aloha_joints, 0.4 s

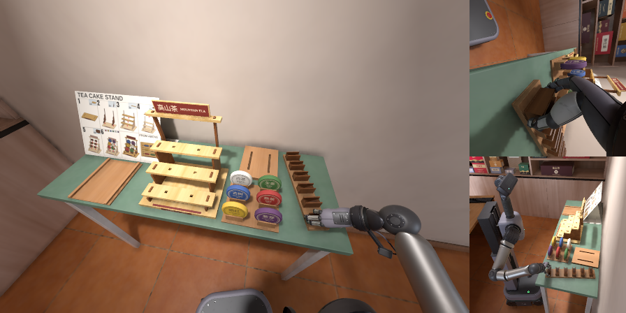R joints 139 133 51 127 -80 -79 -94, 332 -311 34, 50 -3 -87, 6 100 0, 59, tips 13 2 104, 20 74 106, 6 74 105, -9 34 55. Torso joints 683. Base. Head -5 45. Camera 131 -9 559, 70 -6 -71, -9 -100 0
[2.427, 2.324, 0.891, 2.209, -1.391, -1.378, -1.638, 0.73, 0.013, 0.002, 0.104, 0.020, 0.074, 0.106, 0.006, 0.074, 0.105, -0.009, 0.034, 0.055, 0.683, 0.000, 0.000, 0.000, -0.088, 0.786]

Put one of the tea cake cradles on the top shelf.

[2.434, 2.304, 0.923, 2.218, -1.368, -1.397, -1.606, 0.48, 0.015, 0.044, 0.096, 0.019, 0.055, 0.104, 0.005, 0.053, 0.100, -0.009, 0.034, 0.052, 0.683, 0.000, 0.000, 0.000, -0.089, 0.786]
